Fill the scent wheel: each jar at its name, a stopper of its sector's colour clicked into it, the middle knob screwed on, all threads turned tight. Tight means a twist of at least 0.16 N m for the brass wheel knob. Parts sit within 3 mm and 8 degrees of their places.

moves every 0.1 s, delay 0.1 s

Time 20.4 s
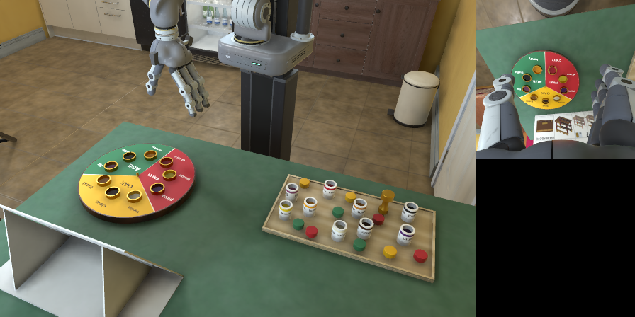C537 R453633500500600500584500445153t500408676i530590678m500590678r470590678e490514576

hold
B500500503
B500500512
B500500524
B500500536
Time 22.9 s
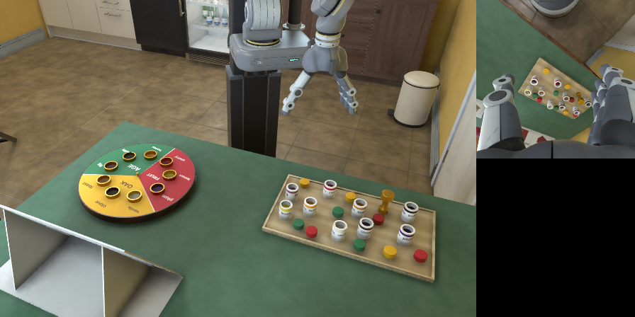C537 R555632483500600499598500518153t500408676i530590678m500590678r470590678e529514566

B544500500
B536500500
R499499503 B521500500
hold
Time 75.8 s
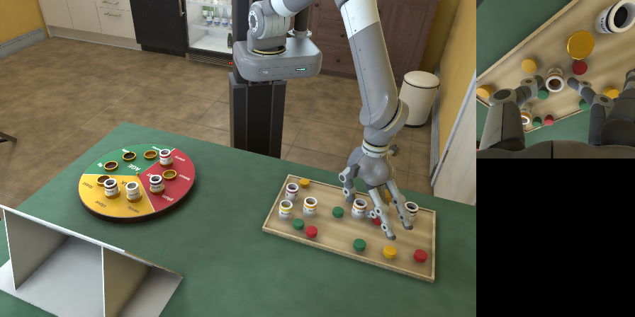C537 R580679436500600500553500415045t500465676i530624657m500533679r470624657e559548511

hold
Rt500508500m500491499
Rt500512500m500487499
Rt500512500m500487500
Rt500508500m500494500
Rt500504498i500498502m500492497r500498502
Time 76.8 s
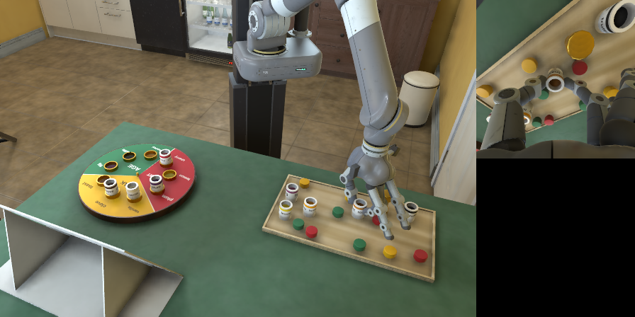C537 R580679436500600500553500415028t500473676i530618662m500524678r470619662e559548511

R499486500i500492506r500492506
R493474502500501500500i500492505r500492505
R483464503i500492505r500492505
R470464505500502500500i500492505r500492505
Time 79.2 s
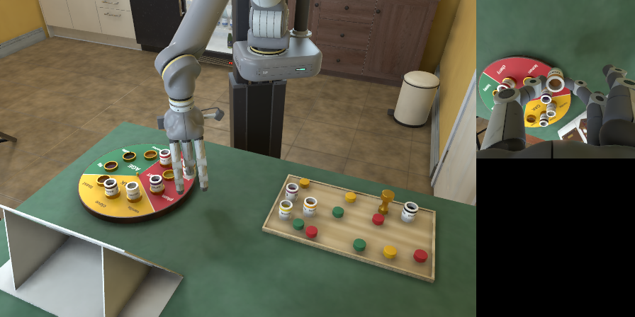C537 R462660456500600500519500402028t500473676i530595676m500524678r470594677e509531521

R445500510500505500500
R446499509500505500500
R446499509500505501500
R446500509499505501500
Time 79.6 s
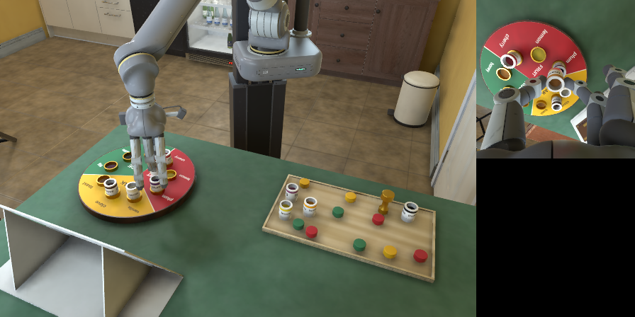C537 R438660460500600500511500401028t500473676i530595676m500524678r470594677e497536519

R446501510499505500500
R446503510500504500500
R446505509500503501500
R453509508
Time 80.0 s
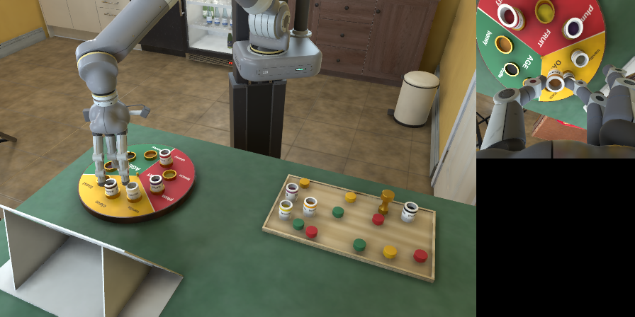C537 R414661465500600500504500400028t500473676i530595676m500524678r470594677e484544518

R462514507499501501500
R475517504
R488516501
R498512500
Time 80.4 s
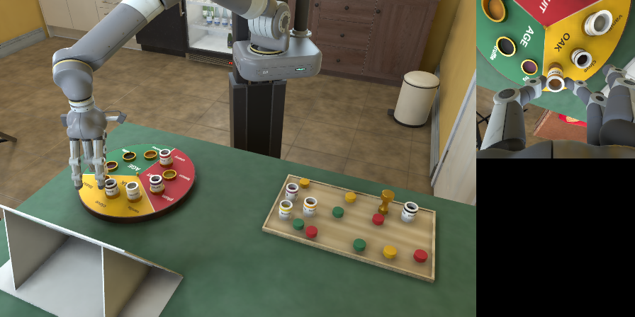C537 R399667467500600500503500400028t500473676i530595676m500524678r470594677e473554518

R501505500
hold
R500499500500500500500
hold
hold
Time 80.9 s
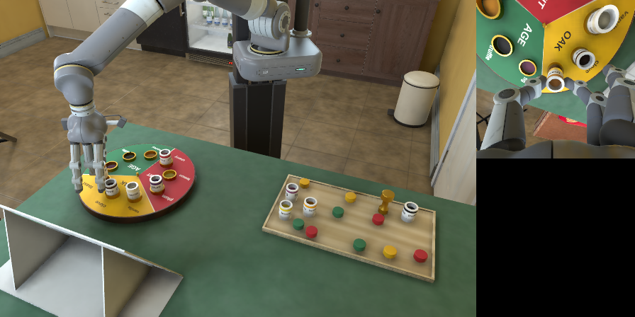C537 R399670467500600500503500400028t500473676i530595676m500524678r470594677e472556517

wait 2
R500500500
R500502500
R500504500
R500504500
R500504500
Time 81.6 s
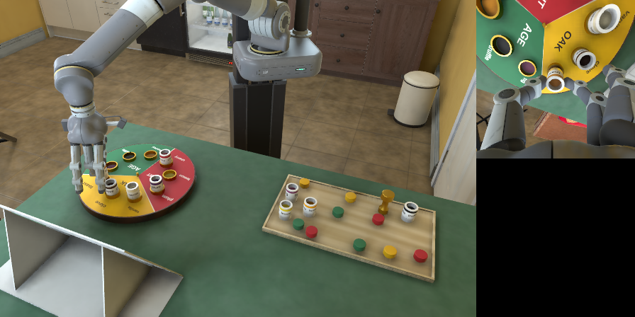C537 R399671467500600500503500400028t500473676i530595676m500524678r470594677e472556517

R500504500
R500505500
R501505500
R501505500
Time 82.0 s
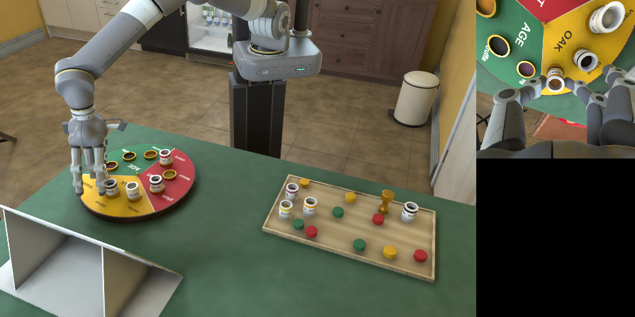C537 R399673467500600500503500400028t500473676i530595676m500524678r470594677e471558517

R500505500
R500504500
R500504500
R500503500
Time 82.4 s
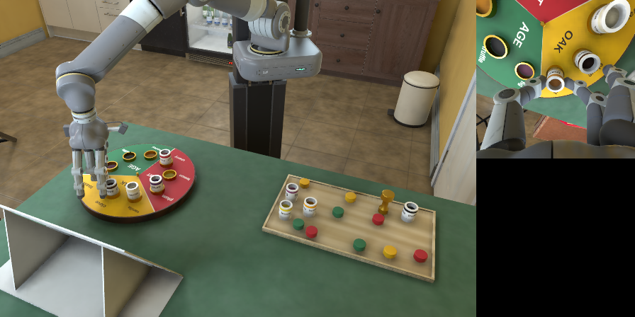C537 R399675467500600500503500400028t500473676i530595676m500524678r470594677e471559516

hold
R500501500
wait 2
Rt500508497m500488496
R500500500t500501500m500499500
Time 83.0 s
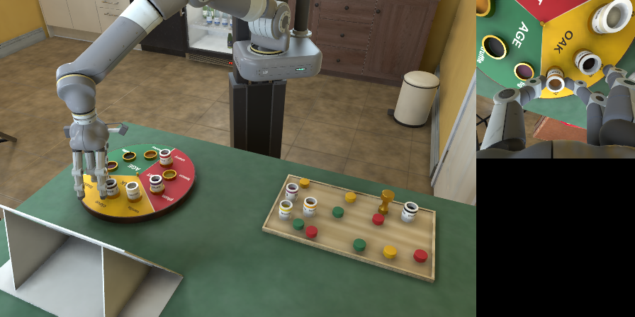C537 R399676467500600500503500400028t500473676i530595676m500524678r470594677e471559516

R500499500t500498500m500501500
R500497500t500497500m500502500
R500490500t500496500m500503500
R503482500t500493500i500509496m500507500r500509496
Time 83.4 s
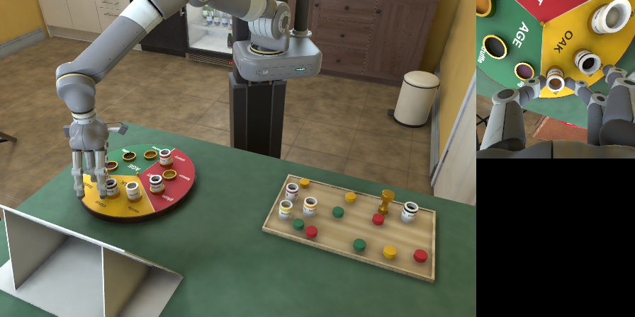C537 R399675467500600500503500400033t500470676i530595676m500526678r470594677e471559516

R518480497t500495500i500517491r500517491
R535482493i500517490r500523486e526477498
R547487490i500516489r500519487e532476496
R552493490t500499500i500514490r500512491
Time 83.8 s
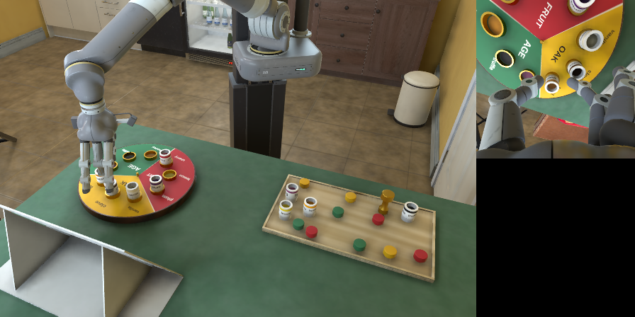C537 R409667465499600499503499400045t500465676i530611667m500533678r470614666e477551517

R554498490i500511492r500507494
R554499490i500506495r500504496
R554499489501500499500r500503497
R554500490
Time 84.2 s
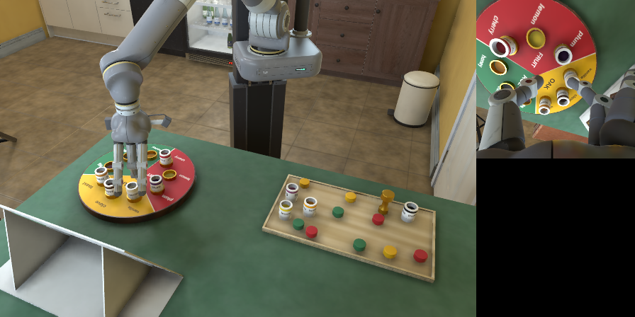C537 R433665460499600499503499400045t500465676i530623658m500533678r470623659e491541516

R554501490i500501499
R554500489
R554499489
R553500489
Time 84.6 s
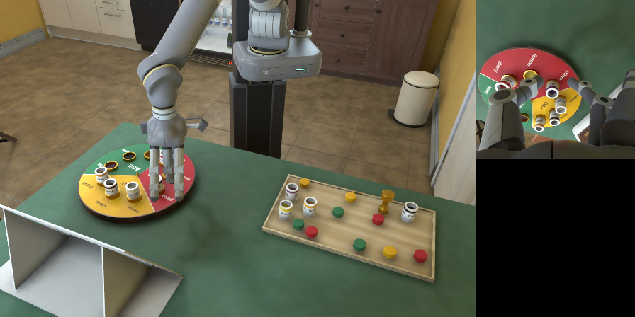C537 R457665456500600500503500400046t500464676i530624657m500533678r470624657e504536516

R554500490
R554500490
R554500490e529496500
R553500489e529498500
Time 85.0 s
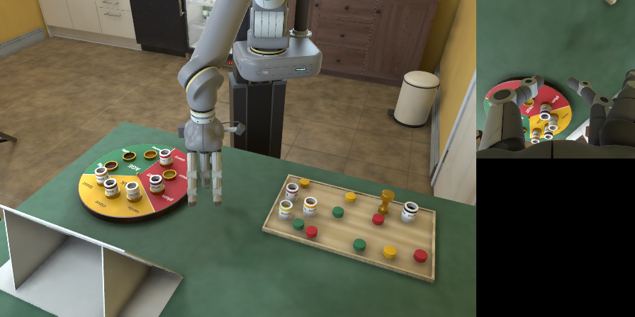C537 R481666451500600500503500400046t500464676i530625657m500533678r470624657e516533517

R554500489
R553500490
R553499490
R554500489
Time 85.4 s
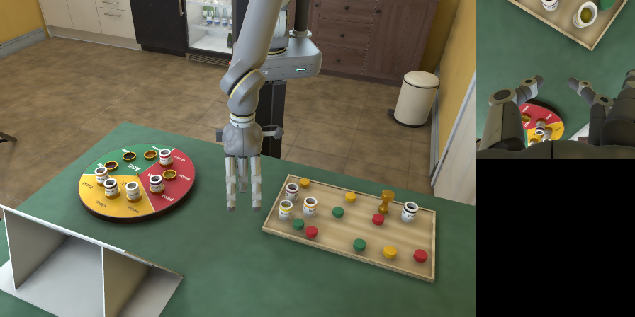C537 R504666447500600500503500400046t500464676i530625657m500533678r470624657e529532517

R554500489
R553501490
R553501490
R551503490
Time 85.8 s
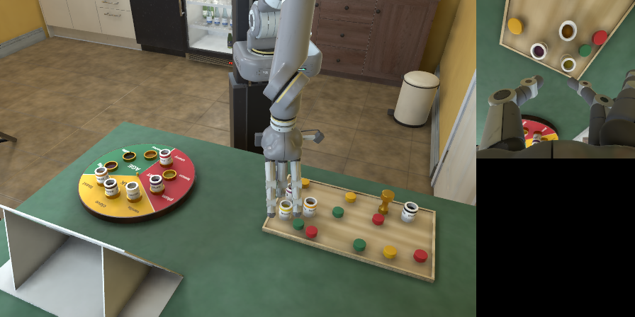C537 R528666442500600500503500400046t500464676i530625657m500533678r470624657e539533517

R545506491
R535507493
R520510496
R508511498
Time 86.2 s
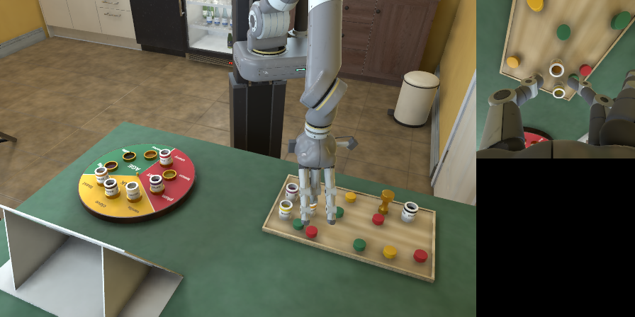C537 R546668439500600500503500400046t500464676i530625657m500533678r470624657e548537516

R502508499
hold
hold
hold
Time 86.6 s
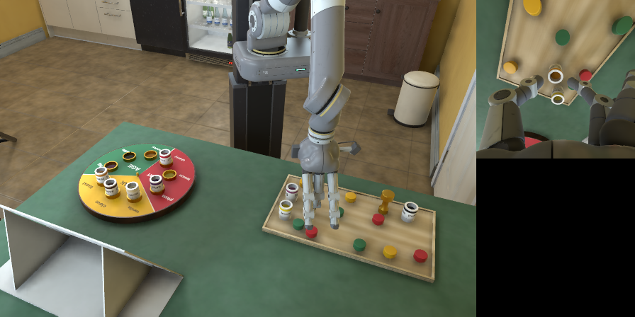C537 R547671438500600500503500400046t500464676i530625657m500533678r470624657e550539514

hold
R500504500
R500509500
R499515500
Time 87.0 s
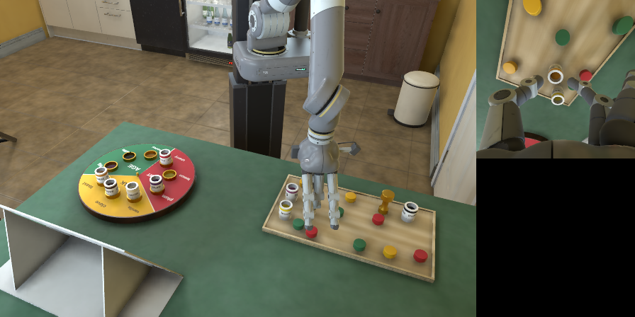C537 R547672438500600500503500400046t500464676i530625657m500533678r470624657e550539514

R499517500
R500515500
R501509500
hold
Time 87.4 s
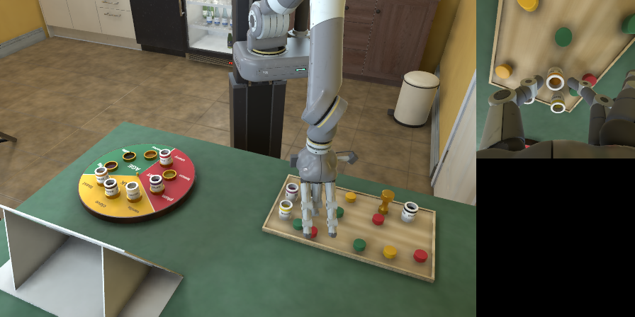C537 R547679438500600500503500400046t500464676i530625657m500533678r470624657e550543511

R500501500
hold
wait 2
Rt500509500m500491500
Rt500512500m500487500
